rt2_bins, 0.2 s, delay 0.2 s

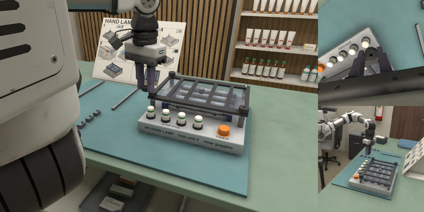R 663 57 148, -1 0 -100, 31 95 0, 27. Base. Camera 145 -184 394, 82 32 -48, 36 -93 1

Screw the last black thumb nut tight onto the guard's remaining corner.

0 150 101 130 129 128 185 208 128 128 128
